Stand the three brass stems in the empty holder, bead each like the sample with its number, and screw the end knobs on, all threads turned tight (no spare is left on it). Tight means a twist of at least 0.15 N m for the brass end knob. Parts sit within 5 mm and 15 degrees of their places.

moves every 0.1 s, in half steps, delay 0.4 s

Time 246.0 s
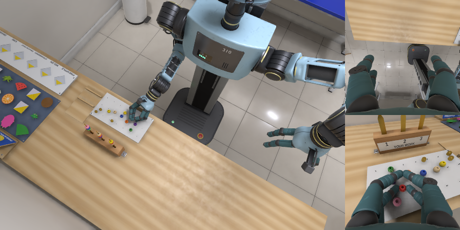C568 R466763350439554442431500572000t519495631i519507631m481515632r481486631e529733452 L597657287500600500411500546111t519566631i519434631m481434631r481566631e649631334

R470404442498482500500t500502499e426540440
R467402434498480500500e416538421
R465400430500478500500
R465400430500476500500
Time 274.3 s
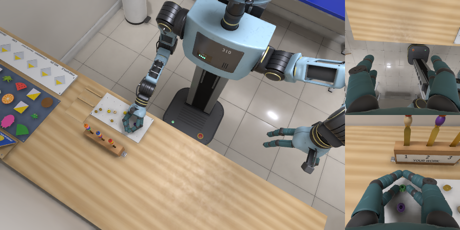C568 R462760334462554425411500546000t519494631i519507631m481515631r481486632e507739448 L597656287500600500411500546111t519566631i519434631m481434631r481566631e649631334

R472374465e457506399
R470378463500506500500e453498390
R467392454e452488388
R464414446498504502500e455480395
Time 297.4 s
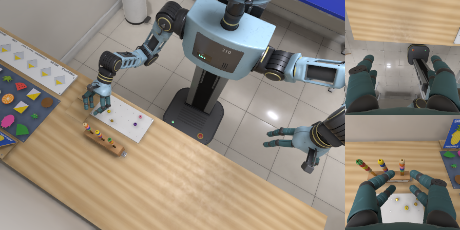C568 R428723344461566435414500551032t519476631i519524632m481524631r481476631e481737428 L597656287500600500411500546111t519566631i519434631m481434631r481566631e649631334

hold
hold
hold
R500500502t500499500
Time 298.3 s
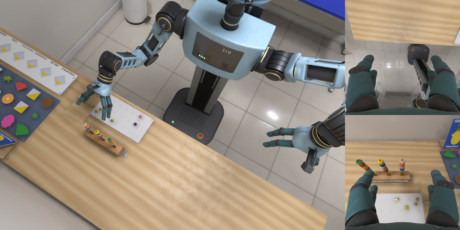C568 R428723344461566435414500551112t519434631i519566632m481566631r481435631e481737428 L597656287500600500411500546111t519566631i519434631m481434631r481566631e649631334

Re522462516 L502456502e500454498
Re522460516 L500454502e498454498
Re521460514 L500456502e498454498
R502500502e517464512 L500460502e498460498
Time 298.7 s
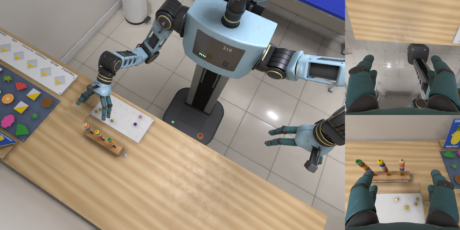C568 R428723344461566435414500551112t519434631i519566632m481566631r481435631e482734430 L596652287500600500411500546111t519566631i519434631m481434631r481566631e649628334

R502498502e513472509 L502468504e500468500
Re508480505 L502476504e500478500
hold
L500494502
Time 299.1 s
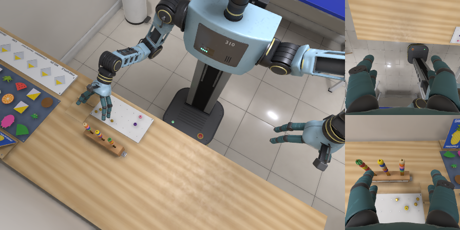C568 R428723344461566435414500551112t519434631i519566632m481566631r481435631e487726433 L596644287500600500411500546111t519566631i519434631m481434631r481566631e649618334

hold
hold
hold
R500500504500496498500t500501500i500499500m500499500r500501500
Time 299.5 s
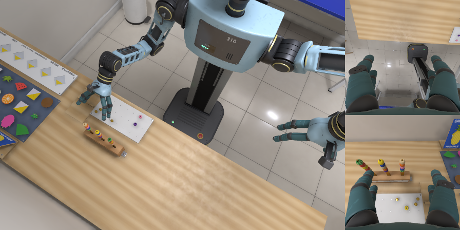C568 R428723344461566435414500551112t519434631i519566632m481566631r481435631e488724434 L597641287500600500411500546111t519566631i519434631m481434631r481566631e649615334

R495508510507480495500t500512500i500488500m500488500r500512500
R490520515515458492500
R483532524525430491500t500511499i500490499m500489499r500512500
R476542532533408491500t500510499i500491499m500490499r500511499
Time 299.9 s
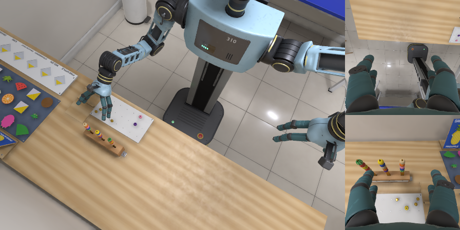C568 R428723344462566435414500551112t519434631i519566632m481566631r481435631e488724434 L596641287500600500411500546111t519566631i519434631m481434631r481566631e649615334

R472544535537394496500t500511498i500490500m500490500r500511498
R468546535540388500500t500513491i500489496m500488494r500512492
R466546533539386508500t500515485i500489491m500488489r500515486
R467546531538386516500t500516483i500486485m500484483r500516483
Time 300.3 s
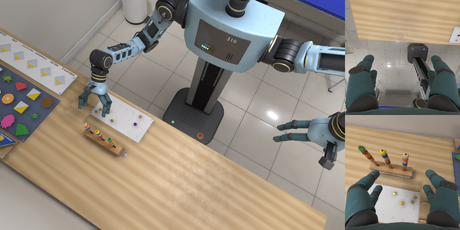C568 R427728347488576436402500518088t519448631i519553631m481553631r481448631e476718437 L597641287500600500411500546111t519566631i519434631m481434631r481566631e649615334

R467546529536386524500t500512487i500485483m500486484r500513486
R467548527531386529500t500509492i500487487m500488488r500509490
R467548523526386535500t500509496i500491490m500491492r500508494
R470548519520386538500t500503498i500492494m500491495r500508496
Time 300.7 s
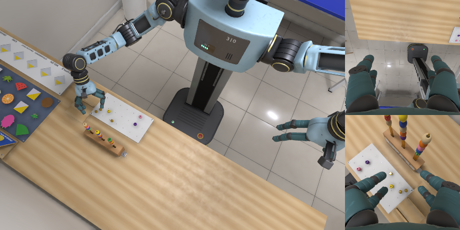C568 R423736351519587455408500460061t519464620i519541627m481540625r481463623e461709434 L596641287500600500411500546111t519566631i519434631m481434631r481566631e649615334

R474548515514386542500t500504499i500492497m500492498r500503498
R478552514508390541500t500503500i500497499m500496499r500504499
R487566511503414532500t500501500m500499500r500501500
R495580508500444522500t500502499i500497498m500497498r500505498
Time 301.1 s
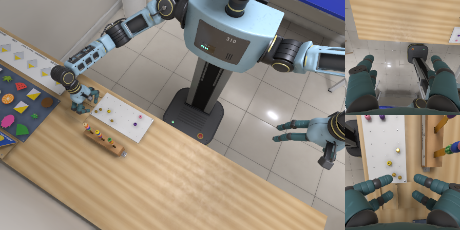C568 R416746357521597491462499408031t519478609i519525610m481524610r481477610e451697423 L596641287500600500411500546111t519566631i519434631m481434631r481566631e649615334

R500576504499472512500t500501500i500499500m500499500r500501500
R502558502t500503498i500496498m500496498r500503498
R502536500t500505498i500493497m500494497r500505497
R500518500t500500501i500499501m500500501r500500501
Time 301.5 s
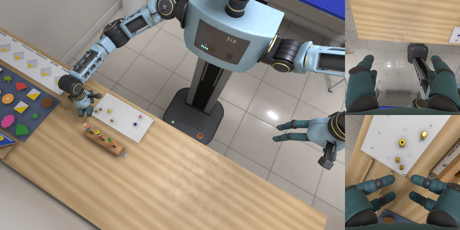C568 R413755359504600501512500401026t519480609i519522609m481520609r481479609e451696423 L596641287500600500411500546111t519566631i519434631m481434631r481566631e649615334

hold
R500502502i500503502
Rt500499500m500502501
hold
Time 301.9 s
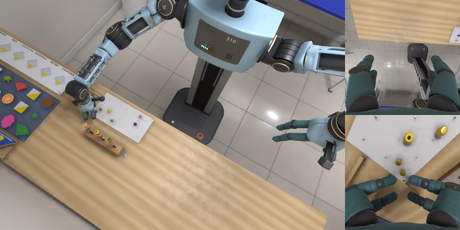C568 R413765359500600501520500402017t519483607i519517607m481516607r481483607e452699423 L596641287500600500411500546111t519566631i519434631m481434631r481566631e649615334

hold
hold
hold
R502498500
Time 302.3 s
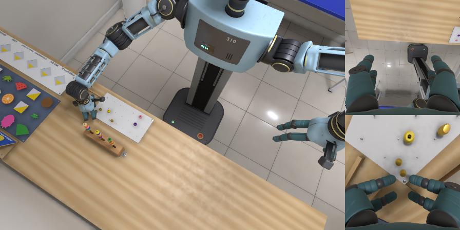C568 R412766359500600500520500402022t519481609i519519609m481519609r481481609e453699423 L596641287500600500411500546111t519566631i519434631m481434631r481566631e649615334

hold
hold
R502516500
R500532500
R500536502
R500526502
R502514502
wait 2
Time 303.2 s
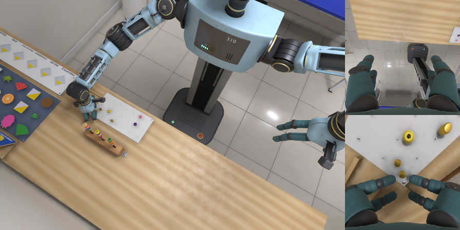C568 R412768358500600500520500402022t519481609i519519609m481519609r481481609e453700422 L596641287500600500411500546111t519566631i519434631m481434631r481566631e649615334

hold
hold
R502500500
hold
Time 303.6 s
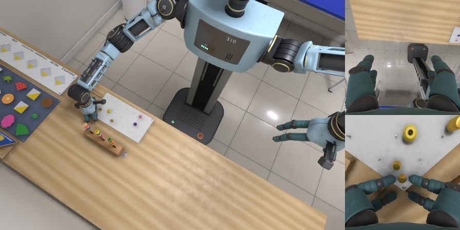C568 R412772358500600500520500402022t519481609i519519609m481519609r481481609e454701421 L596641287500600500411500546111t519566631i519434631m481434631r481566631e649615334

hold
R500500502
Rt500505500i500495500m500495500r500505500
hold
Rt500505500m500495500r500505500
Rt500505500i500495500m500495500r500505500
Rt500505500i500495500m500495500r500505500
Rt500499500i500501500m500495500r500505500
Ri500501500m500495500r500505500
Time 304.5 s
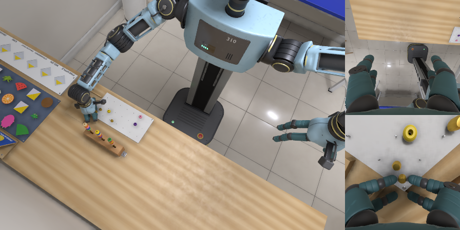C568 R412772358500600500520500402014t519485609i519515609m481515609r481485609e454701420 L596641287500600500411500546111t519566631i519434631m481434631r481566631e649615334

Rm500495500r500505500
Rm500495500r500505500
Rt500503499i500496498m500498498r500502498
Rt500505497i500493496m500495495r500505495
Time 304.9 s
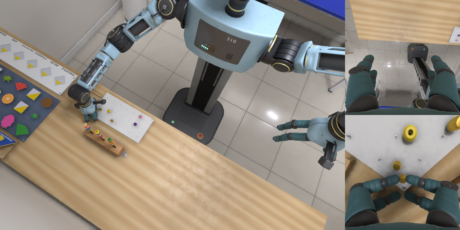C568 R412772358500600500520500402011t519487609i519514609m481510609r481490609e454701420 L597641287500600500411500546111t519566631i519434631m481434631r481566631e649615334

Rt500507496i500490494m500493493r500507493
hold
Rt500506497m500493495r500507495
hold
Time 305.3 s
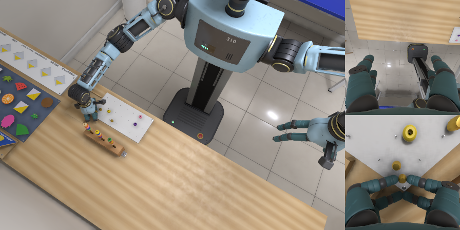C568 R412772358500600500520500402011t519487609i519514609m481507609r481493609e454701420 L596641287500600500411500546111t519566631i519434631m481434631r481566631e649615334

hold
R500490502
R500478502
R500456500498498500500
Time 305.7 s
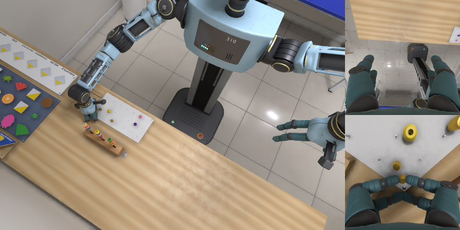C568 R412772358500600500520500402008t519488608i519512608m481506607r481494607e454701420 L596641287500600500411500546111t519566631i519434631m481434631r481566631e649615334

R502434500498490500500
R505408494498462500500
R505390492500430500500
R507382489500406500500
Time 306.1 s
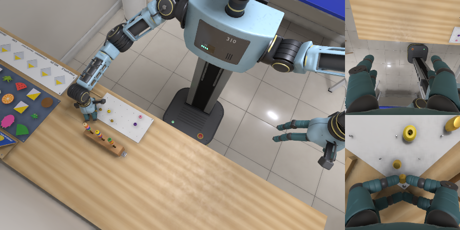C568 R412769358500600500520500402008t519488608i519513608m481505607r481494607e453700422 L596641287500600500411500546111t519566631i519434631m481434631r481566631e649615334

R509382487500394498500
R513382487500390498500
R517384488500388500500
R529398477500388500500
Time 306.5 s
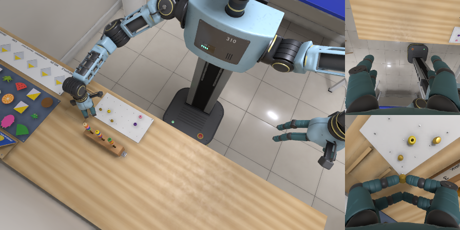C568 R413752357500600499551500414008t519488608i519513608m481505607r481494607e449695425 L596641287500600500411500546111t519566631i519434631m481434631r481566631e649615334

R540420460500388500500
R555444440500388500500
R564462424500388500500
R565474416500388500500
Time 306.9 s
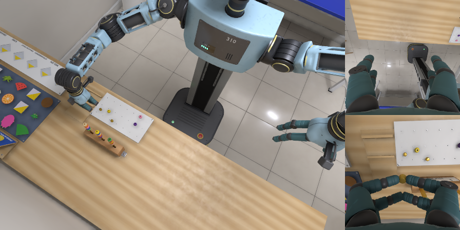C568 R415733354500600499593500463008t519488608i519513608m481505607r481494607e445688425 L596641287500600500411500546111t519566631i519434631m481434631r481566631e649615334

R558482414500390500500
R526492412500404500500
R493502415498420500500
R473508431498444500500
